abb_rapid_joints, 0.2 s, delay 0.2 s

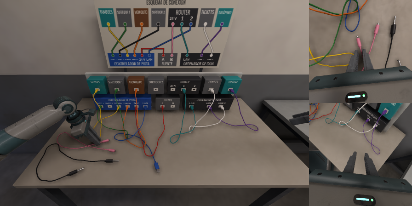R joints 109 96 -92 107 107 -75 -24, 504 -552 245, 47 34 -82, 58 -82 0, 30. L joints 52 54 -52 106 79 -89 -34, 578 304 16, 6 -25 -97, -98 -22 0, 16. Torso joints 648. Base. Head 0 36. Camera 139 -1 590, 81 0 -59, 0 -100 0
T_ROB_R: MoveAbsJ [108.8,95.9,-91.8,106.7,107.3,-74.5,-23.8], vmax, fine, tool0;
T_ROB_R: g_MoveTo 29.9;
T_ROB_L: MoveAbsJ [52.1,54.1,-51.8,105.8,79.3,-88.8,-34.1], vmax, fine, tool0;
T_ROB_L: g_MoveTo 15.8;
Set_torso [647.9];
Set_base [0.0,0.0,0.0];
Set_head [-0.1,36.0];

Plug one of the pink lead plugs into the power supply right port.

T_ROB_L: MoveAbsJ [55.9,55.1,-50.1,107.1,83.0,-93.0,-32.8], vmax, fine, tool0;
Set_base [0.1,0.0,0.0];
